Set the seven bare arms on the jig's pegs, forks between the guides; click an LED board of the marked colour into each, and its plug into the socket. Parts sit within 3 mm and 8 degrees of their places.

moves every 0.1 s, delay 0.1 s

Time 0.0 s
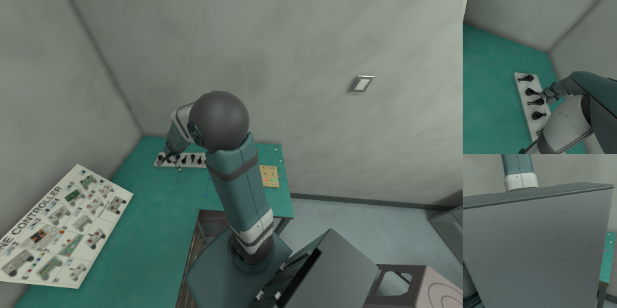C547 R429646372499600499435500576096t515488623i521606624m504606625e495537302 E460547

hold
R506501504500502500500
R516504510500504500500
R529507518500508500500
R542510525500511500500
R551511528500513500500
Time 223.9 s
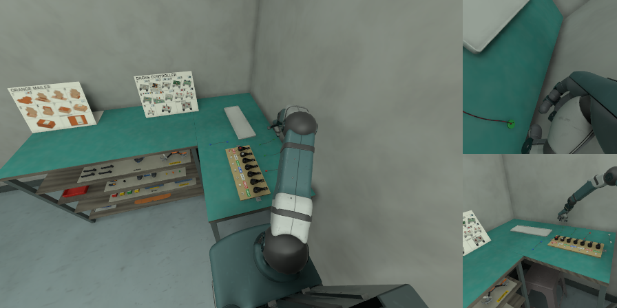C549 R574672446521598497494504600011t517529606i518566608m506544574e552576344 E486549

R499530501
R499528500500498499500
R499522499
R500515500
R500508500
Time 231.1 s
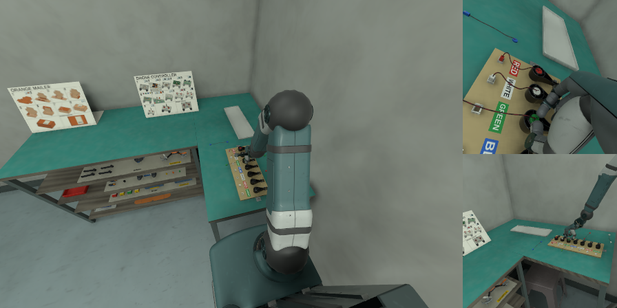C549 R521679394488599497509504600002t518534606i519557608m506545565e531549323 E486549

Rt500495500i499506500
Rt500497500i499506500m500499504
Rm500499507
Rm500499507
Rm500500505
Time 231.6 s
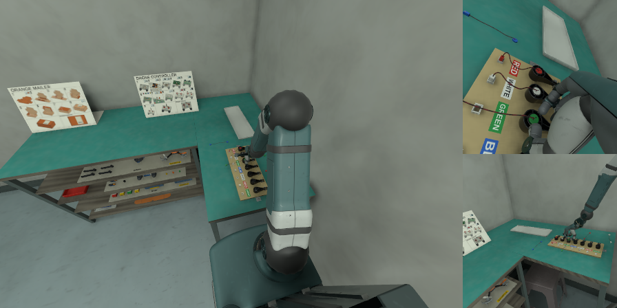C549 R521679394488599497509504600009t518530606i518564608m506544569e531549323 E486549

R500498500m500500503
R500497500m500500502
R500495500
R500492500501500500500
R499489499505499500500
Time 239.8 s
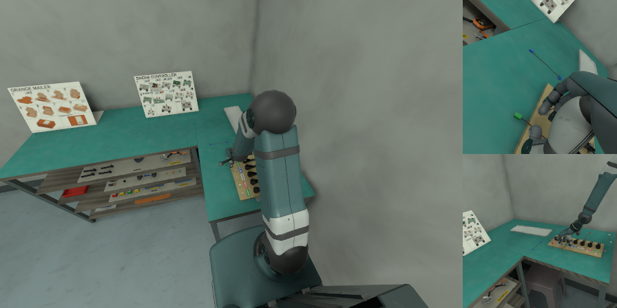C549 R497676387497600502475497597010t517527606i518561607m506543573e521547319 E486549

Rt500504501
Rt500500499i500499500
Rt500500499i500499500
R499502501500501501500t500502499i500497499m500500499
R495509503499504504500t500503499m500500497
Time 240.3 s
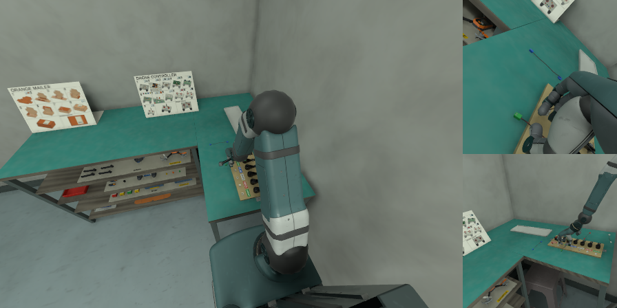C549 R497676387497600502475497597007t517530606i518562608m506543574e521547319 E486549

R492516504499507506500t500500501i500501500m500500499
R492521505499507507500t500500501m500500501
R493520504499506506500
R496516502
R499511500500501501500
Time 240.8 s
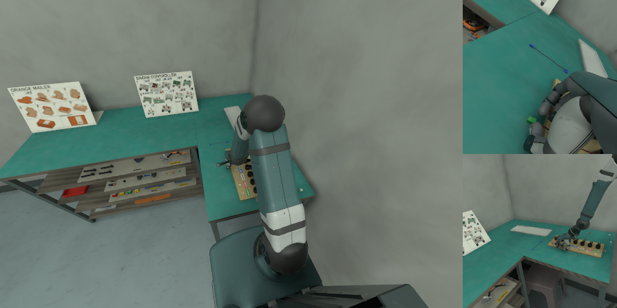C549 R493686389487599501486498599005t517532607i518562607m506543574e518554326 E486549

R500506500
hold
hold
Rt500505500i500495500
R500501501
hold
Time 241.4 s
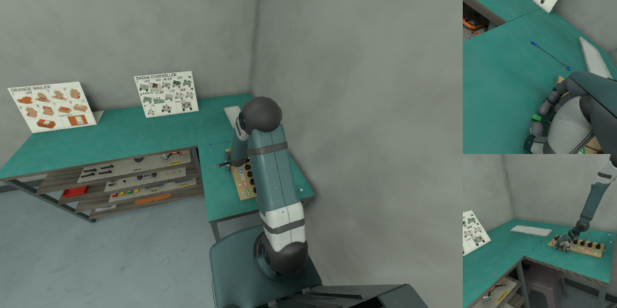C549 R492687389487599501486497599004t517533606i518561608m506543574e517555327 E486549

Ri501495500
Ri501495500
Rt500496500i500499500
Rt500499499i500499499
Rt500502498i500498498m500500497
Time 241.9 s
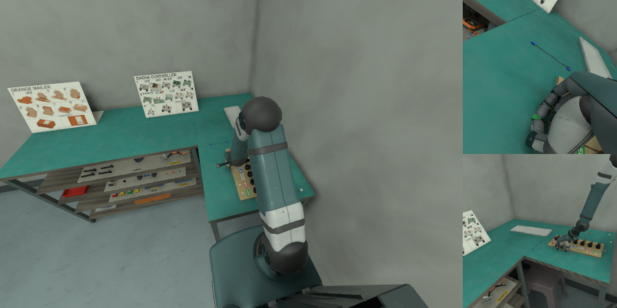C549 R492687389487599501486497599000t517536606i519556608m506543574e517555327 E486549

Rt501505498i501497498
Rm500500497
Rt501505498i501496498m500500497
Rt500504499m500500497
Ri500495498m500500497
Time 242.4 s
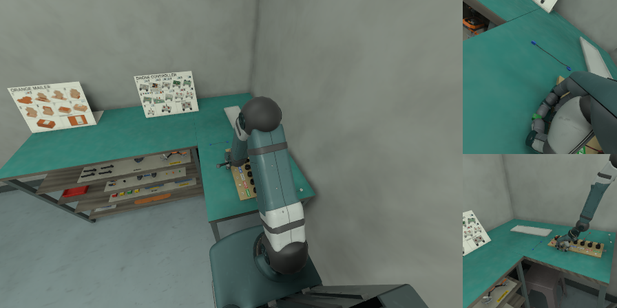C549 R493687389487599501486497599000t518537605i519555607m506543570e517555327 E486549

Rm500500497
Rm500500497
Rt501505498m500500497
R500497500
R500490500m500501498
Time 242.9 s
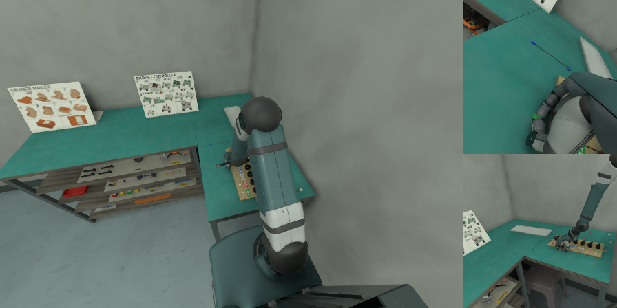C549 R493687389487599501486497599000t518537605i519555607m506543565e517555327 E486549

R503486501501498498500
R508486502502494494500
R514491503503489489500
R519495504505484485500
R521499503506482483500
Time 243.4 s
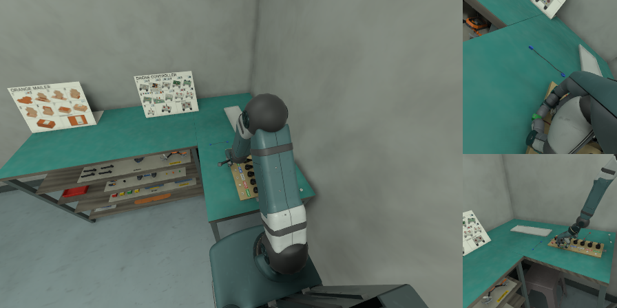C549 R496681390495600503477496597000t518537605i519555607m506544564e520552324 E486549

R522500503506482483500
R519502503504485485500
R512506502502491491500
R506507501501496496500
R502505500
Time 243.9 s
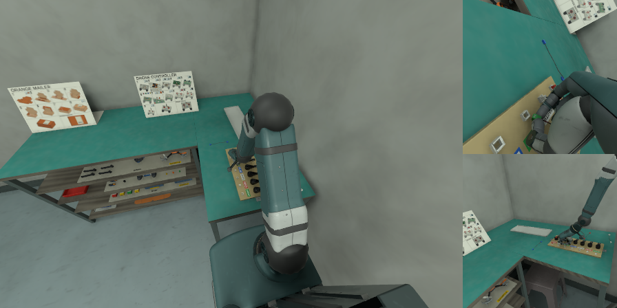C549 R506682392519597513450498587000t518537605i519555607m506544564e522552325 E486549

hold
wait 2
R499500500
R498500500
R497500499500501501500
hold
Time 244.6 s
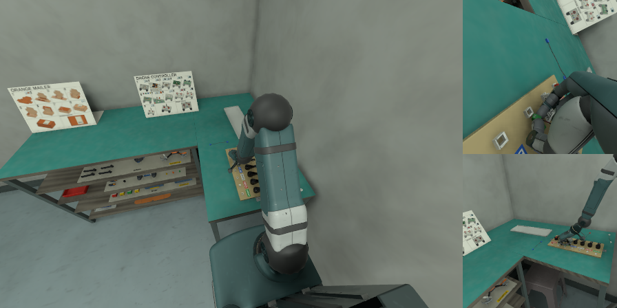C549 R506684392520597514450498586000t518537605i519555607m506544564e522552325 E486549

R498499499499501501500
R498499499499502501500
R498499499
R498500499500501501500
R497500499
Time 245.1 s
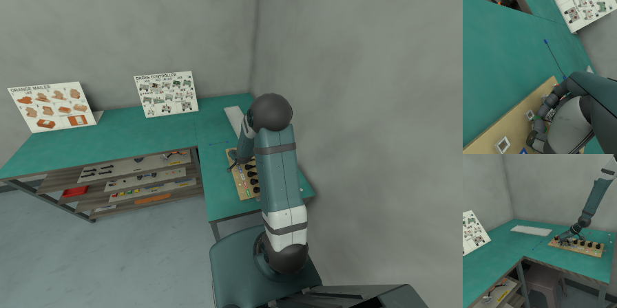C549 R505683392518598513452497587000t517537605i519555608m506544564e522552325 E486549

R497500499
R497499499499500500500
hold
Ri501494497m500501499
R499500499500501501500
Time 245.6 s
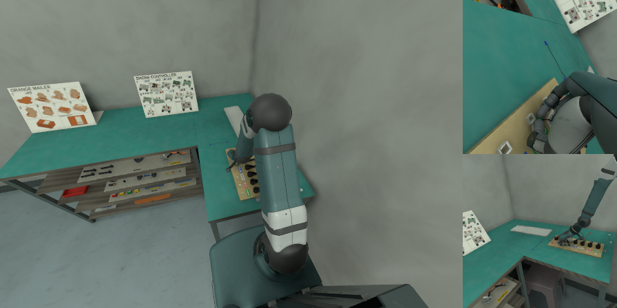C549 R504683391517598512452498588000t516537606i519555608m506544563e521552325 E486549

R501499499499505504500
R502497499497510507500
R503496499496512508500
R504496499497512508500
R503498499497513509500t501505498
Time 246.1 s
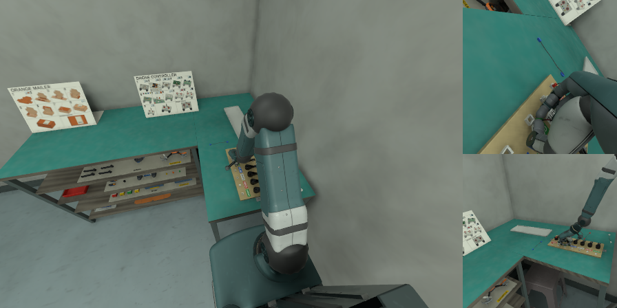C549 R504682391510599507463497593000t517536606i519555608m506545563e522551324 E486549

R502499499497512509500t501503499i501496498
R501500500498508506500t500502499i500497498m500499502
R500500500500503502500m500499503
Rm500499503
Rm500500502
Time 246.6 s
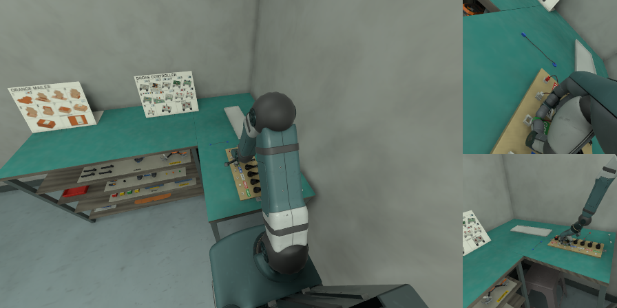C549 R505682390499600503479497598000t517536606i519554608m506544565e523551324 E486549

hold
hold
R498500499
R497501499500500501500
R498502499
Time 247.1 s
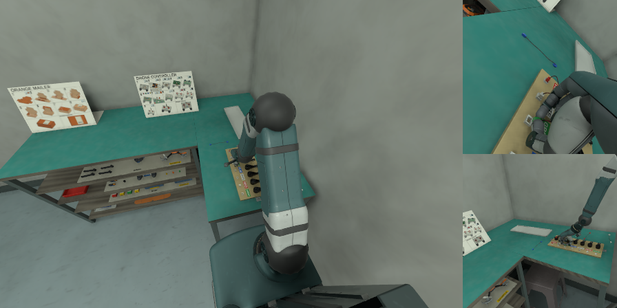C549 R504682390499600503478497598000t517536606i519554608m506544566e523551324 E486549

R499503500
R499503500
R498503500
R498503499t501504499i501497499
R498501499t501503499m500500501
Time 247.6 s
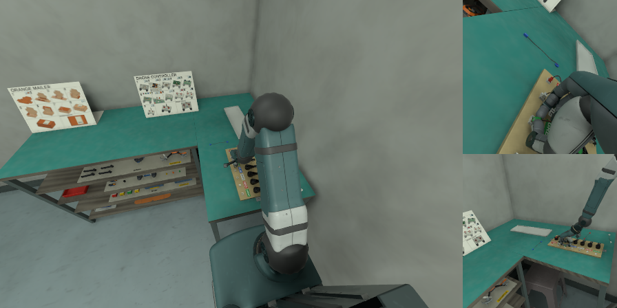C549 R503683390499600503478497598000t517536606i519554607m506544566e523552325 E486549

hold
R498501500i500497499
R497501500
R497501499499500501500
Rt501504498i501496498m500500499
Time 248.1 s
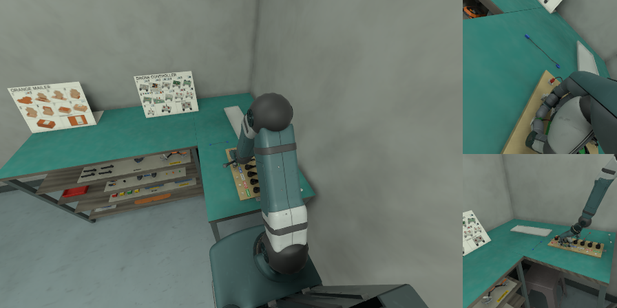C549 R502683390498600502478497598000t518536606i519554608m506544567e522552325 E486549

R499501500t501505498m500500498
R500501500500500500500i501495498m500501497
Rt501506497i501495497
Ri501494497
Rm500500499
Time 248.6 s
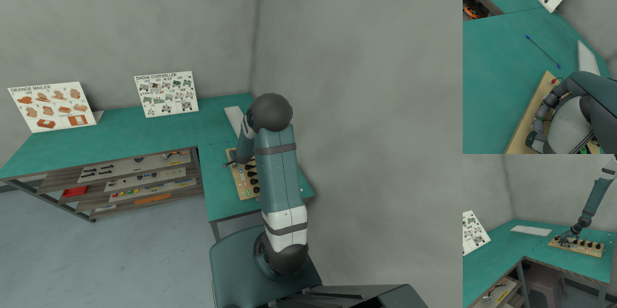C549 R502683390498600502478498598000t518536606i519554608m506545564e522552325 E486549

hold
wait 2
R501500500t500505498i500497498m500500502
R502500500t500500499i499502499m500499506
R502499501t500497501i499507500m500499510
R501498501t500496501i499507500m500499509
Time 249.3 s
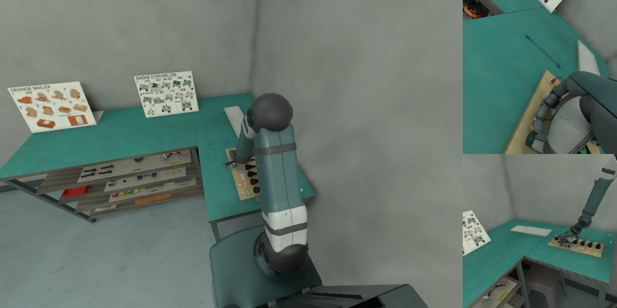C549 R502683389498600502479498598000t518536606i519556607m507544566e522552325 E486549

R501497501t500496501i499506501m500500507
R501496500500501501500t500498500i500502500
R501495500m499500503
R500496500500501501500
hold
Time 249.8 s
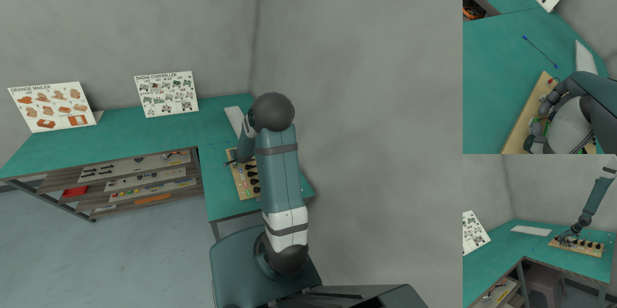C549 R503681390497600502480497598005t518532606i518562608m506543575e523551323 E486549

Rm500500499
hold
Rt500505500i500495500
hold
Ri500495500
Ri501495500
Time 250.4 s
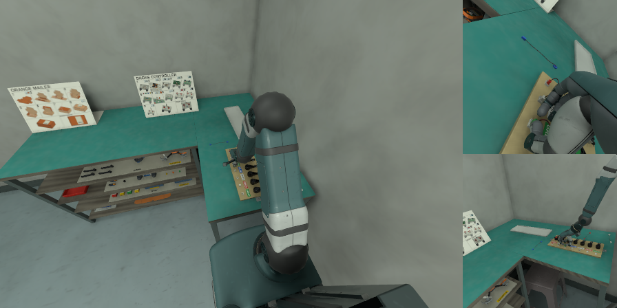C549 R502681390497600502480497598000t518536606i518558608m506543575e523550323 E486549

Rt500496500i501495500
Rt500496500i501495500
Ri500495499
Ri500498500
Rt500504498i500497498m500500499
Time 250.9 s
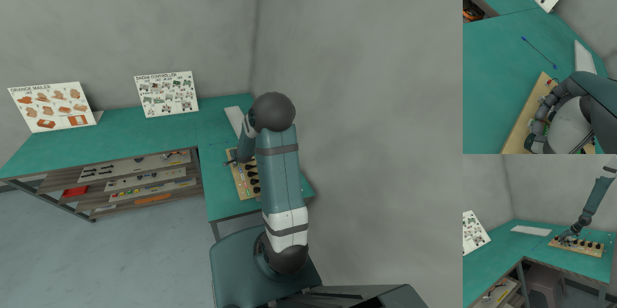C549 R502681390497600502480497598000t518533607i519552608m506543575e523550323 E486549

Rt500505498m500500498
Rt501505498i501497498m500500497
Rt501504499i501496499
Rt501504499i501496498m500501498
Rt500505499i500495498
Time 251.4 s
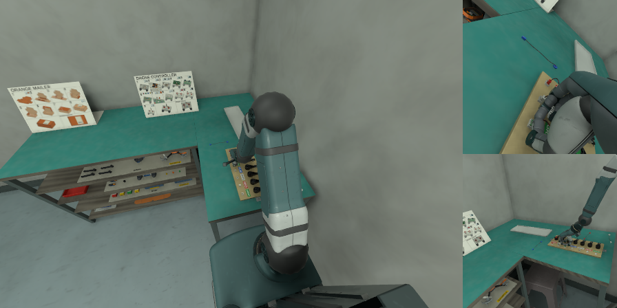C549 R502681390497600502480497598000t518537605i520549607m506543572e523550323 E486549

Rt500506498i500494497m500500498
Rt500507497i501494496
Rt500508496i501493495
Rt501509496i500493495
Rm500500499
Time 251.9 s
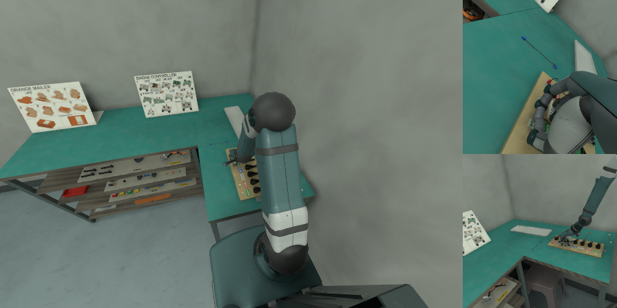C549 R502681390497600502480497598000t517539605i521548606m506543570e523550323 E486549

Rt502509496i501492495
Rt503510495i502491494
Rt503511495
Rt503511494i502490493
R500501500t503512494m500501499
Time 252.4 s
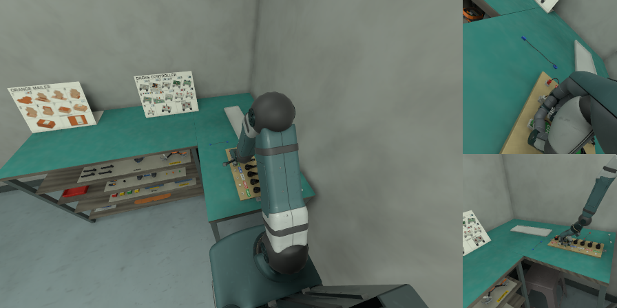C549 R502681390497600502480497598000t516539606i520548607m506543569e523550323 E486549

R500504500t503512493i503489492
R500507500t503513493
R501510499i503488491m500500499
R501511500t503514492
R501511500i503487491
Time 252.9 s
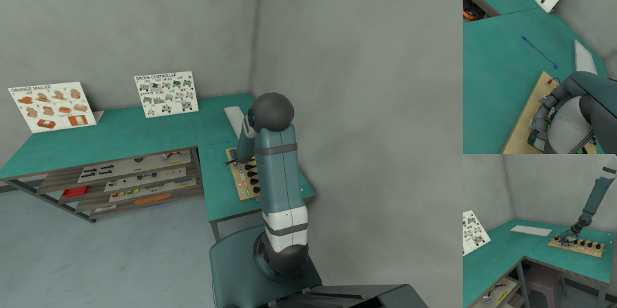C549 R502682390497600503480496598000t517539605i520548606m506544567e522551325 E486549

Rt503515493
Rt503516493i503487491m500500499
Rt503516492i503486490
R501509499i503487491
R501506499t502508497i501496496m500500502
R501502499t501497501i499509501m500498504
R501500500t501490503i498517502m500500503
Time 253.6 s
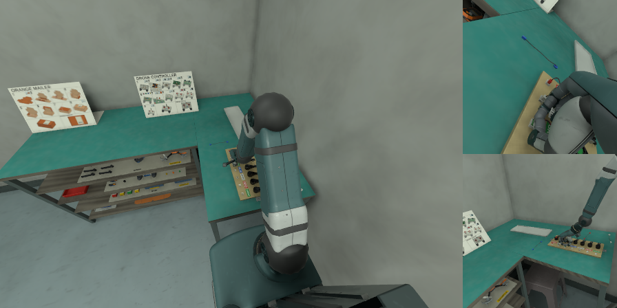C549 R502682390496600503480497598000t517539605i520548606m506544567e522551324 E486549

R501498501t501487504i497518502m500500502
R500498500t501487504m500500502
R499498499t500494501i499503501m500500505
R495497499500499500500t500500499i500499500m500500504
R492493498500498500500
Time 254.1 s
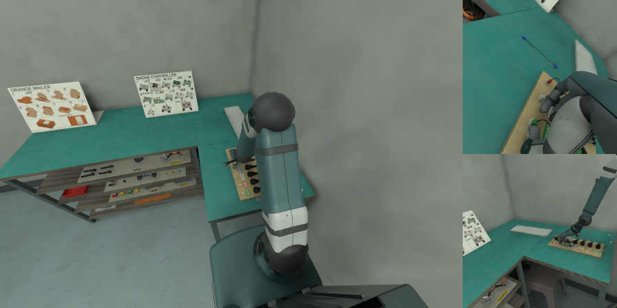C549 R502681389497600502480497598013t518526608i517566608m506543573e522550323 E486549

R491482498500498500500
R491473502500498500500
R492470517499499500500
R494475535498500499500t500501500
R495486552498501499500
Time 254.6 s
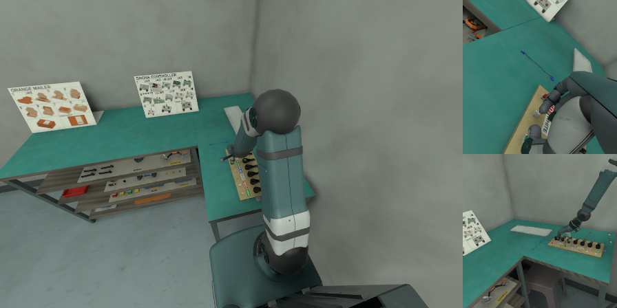C549 R498671392497600502477498597011t518528607i517565608m506543574e522546318 E486549

R495495560498502500500
R495500564498502500500
R497500564498502499500
R499500563498502499500
R499503556499502500500
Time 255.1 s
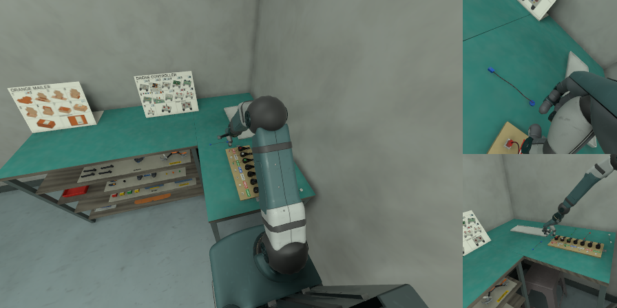C549 R495667422498600497480503598010t518529607i517565608m506543574e521557330 E486549

R500511537500501500500
R501515519
R501511507
hold
hold
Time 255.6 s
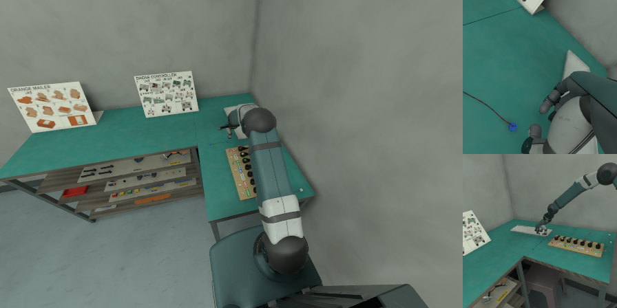C549 R495672439499600495482505598010t518529607i517565608m506543574e520571341 E486549

hold
R498511500
R496523500
R495530499500499500500
R495528499
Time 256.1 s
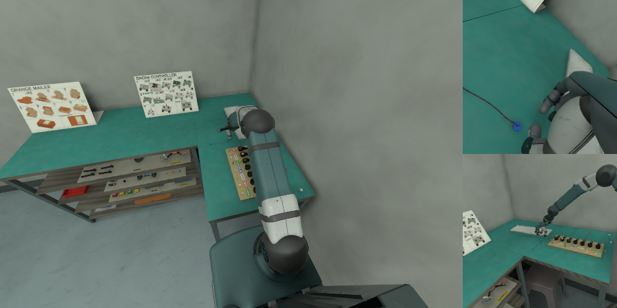C549 R494678439499600495481504598010t518529607i517565608m506543574e519575343 E486549

R497522499
R499516500
R499508500
hold
hold
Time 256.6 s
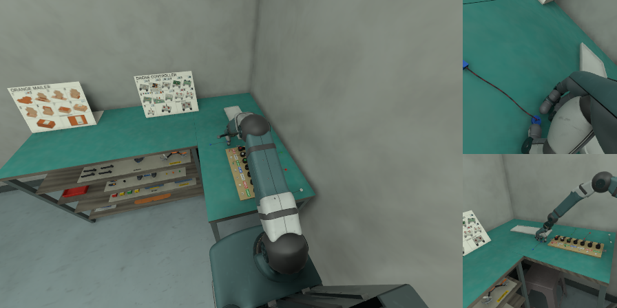C549 R492687439499600496481504598010t518529607i518565607m506543574e518580345 E486549

hold
Rt500505500i501496501
hold
Ri501495500
Ri500495500
Ri500495500
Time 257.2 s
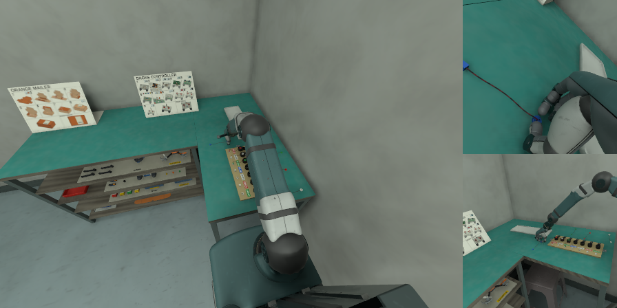C549 R492687439499600496481504598003t518533607i519561608m506543574e518580345 E486549

Rt500496499i500495500
Rt500499499i500499499
Rt500502498i500498498m500500498
Rt500504499i500498499m500500497
Rm500500497
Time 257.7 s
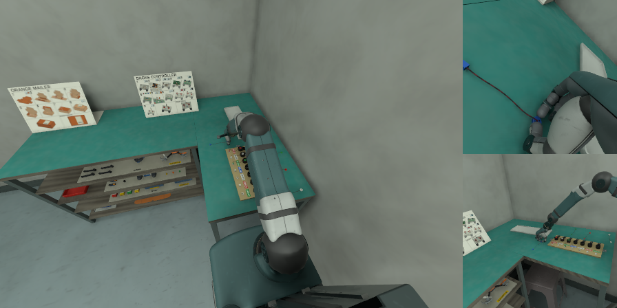C549 R492687439499600496481504598002t518533606i518557607m506543573e518580345 E486549

Rm500500497
Rm500500497
Ri501497498m500500497
R501497500m500500497
R501489500
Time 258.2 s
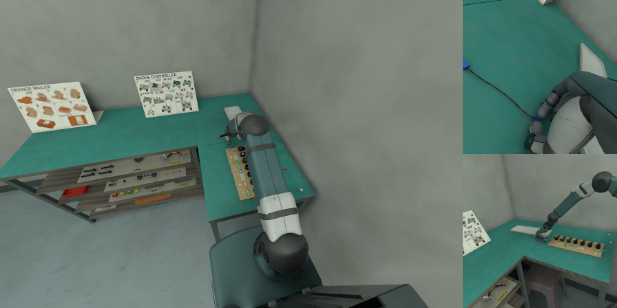C549 R492686439499600496481504598002t518533606i519558608m506544568e518579345 E486549

R500476500m500500497
R500465500
R500459500
R500456500
R500459500
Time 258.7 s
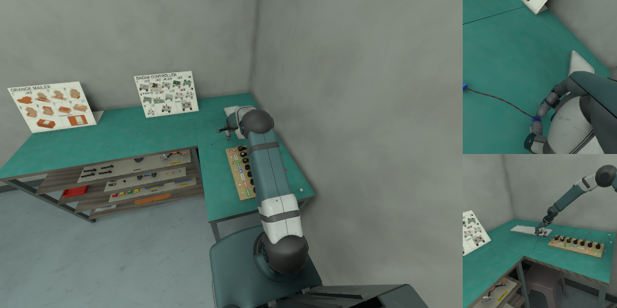C549 R493671439499600496481504598002t518533607i519557607m506544565e519569340 E486549

R500467500
R500479500
R500490501
hold
hold
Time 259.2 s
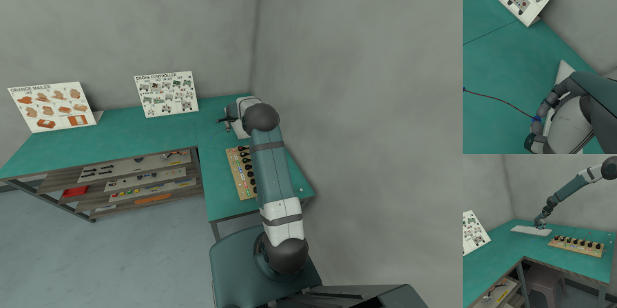C549 R493659439499600496481504598002t518533607i519557607m506544565e520565337 E486549

hold
hold
B494500500
B481500500
R500499498 B465500500
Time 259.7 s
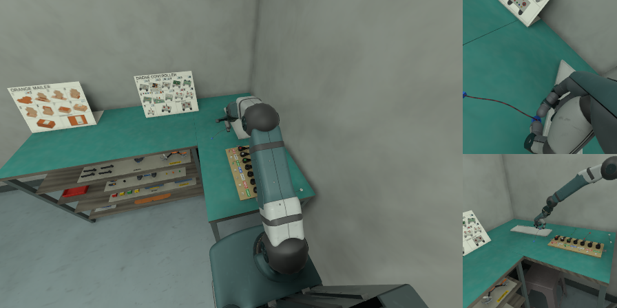C549 R493659439499600495481504598002t518533607i519557607m506544565e520565336 E486549

B453500500
B447500500
B448500500
B455500500
B468500500
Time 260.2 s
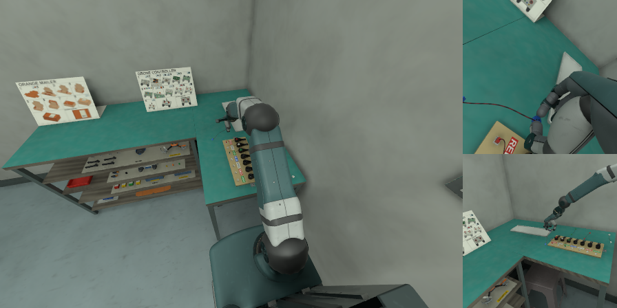C549 R492659439499600496481504598002t518533607i519557607m506544565e520565335 E486549

B485500500
hold
hold
hold
hold
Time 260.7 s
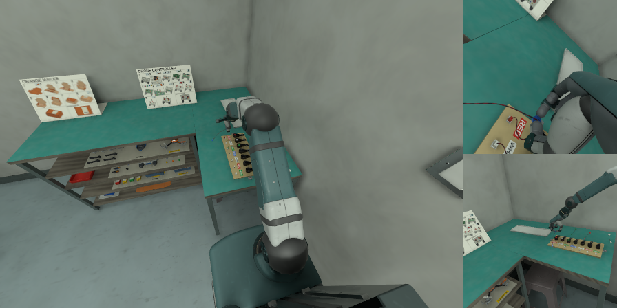C549 R492659439499600495481504598002t518533607i519557607m506544565e520565336 E486549

hold
hold
hold
R508500492500501500500
R517500484
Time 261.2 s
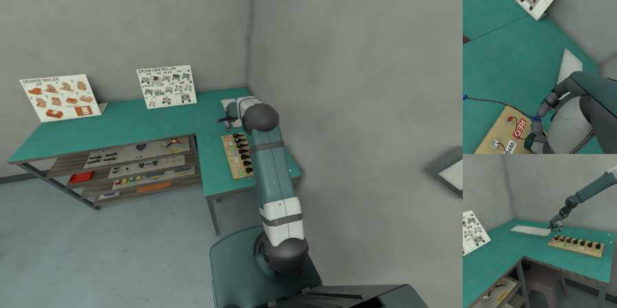C549 R492659439499600496481504598002t518533607i519557607m506544565e520565337 E486549

R528499474500502499500
R535499466500503499500
R538500460500504499500t501503498i500497499m500501499
R537502459499505499500
R530513466499504499500
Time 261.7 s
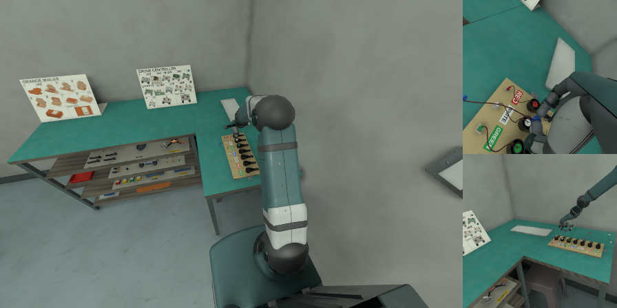C549 R507659424500600496485504599002t518533607i519557607m506544565e526554328 E486549

R522524475
R512528487499501499500
R505524495
R501514500
R501506500500500500500
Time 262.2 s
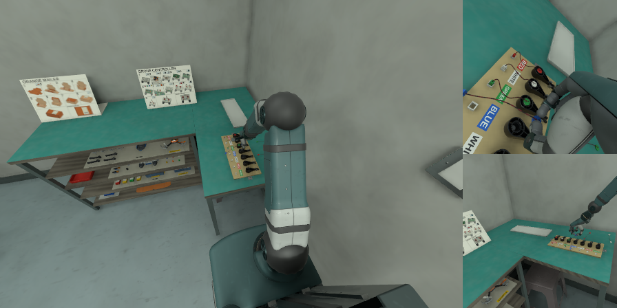C549 R517669413501600495490505599002t519533606i518558608m506545564e529552326 E486549

hold
hold
hold
hold
hold
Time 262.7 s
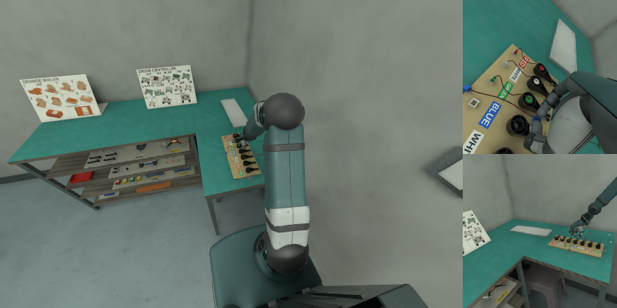C549 R517671413501600495490505599002t519533606i518558608m506545564e529553327 E486549

hold
hold
R497508500
R495516499500499500500
R495518499
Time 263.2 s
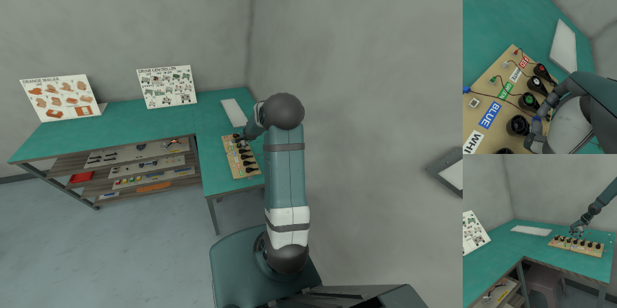C549 R516673413500600495489505599002t519533606i518558608m506545564e529554329 E486549

R496515499
R498511499
R499508500
R500504500
hold
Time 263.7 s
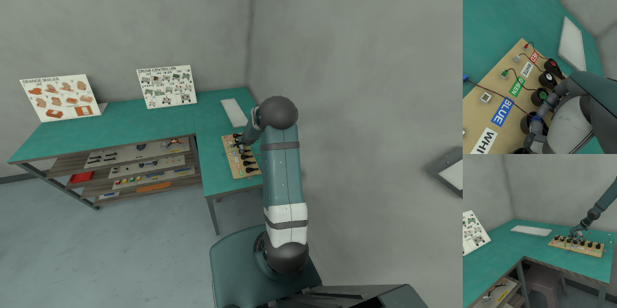C549 R515679413500600495489505599002t519533606i518558608m506545564e528557331 E486549

hold
Rt499502498
Rt499501499i500499499
Rt500499500i500501500
Rt501497500i500502500
